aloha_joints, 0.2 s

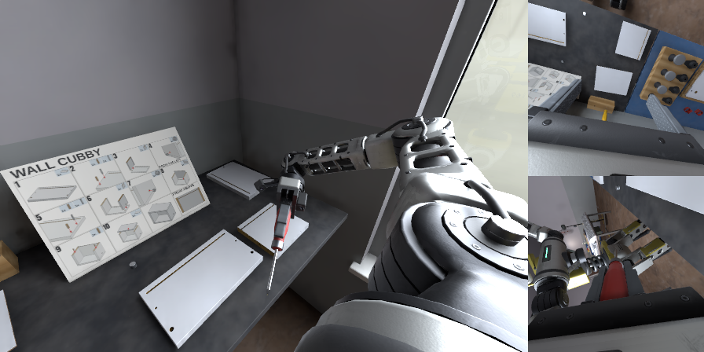R joints 93 84 -120 87 -26 98 -36, 278 -343 952, -38 86 -34, 19 -29 -94, 27. L joints 145 16 -133 51 -37 108 -157, 481 197 1288, 0 0 -100, 0 100 0, 110. Torso joints 408. Base. Head -50 31. Camera 97 -69 1304, 54 -66 -52, -77 -64 0
[2.525, 0.278, -2.327, 0.886, -0.651, 1.892, -2.744, 1.00, 1.623, 1.460, -2.094, 1.526, -0.451, 1.713, -0.623, 0.24, 0.408, 0.000, 0.000, 0.000, -0.881, 0.549]

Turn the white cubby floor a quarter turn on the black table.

[2.528, 0.282, -2.327, 0.891, -0.651, 1.889, -2.743, 1.00, 1.624, 1.460, -2.094, 1.528, -0.451, 1.714, -0.621, 0.15, 0.408, -0.008, 0.000, -0.108, -0.880, 0.549]
